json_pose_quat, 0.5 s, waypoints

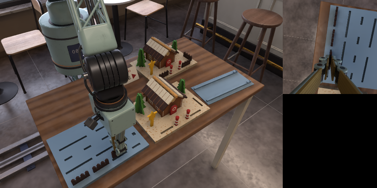R 910 -164 68, 0 0 -100, -100 -2 0, 6. Base. Camera 1289 -323 723, -59 40 -70, 57 82 -1
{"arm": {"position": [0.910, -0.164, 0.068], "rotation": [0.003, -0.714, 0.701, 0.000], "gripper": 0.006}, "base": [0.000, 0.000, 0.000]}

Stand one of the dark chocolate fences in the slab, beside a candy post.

{"arm": {"position": [0.917, 0.031, 0.118], "rotation": [-0.041, -0.709, 0.704, 0.003], "gripper": 0.000}}
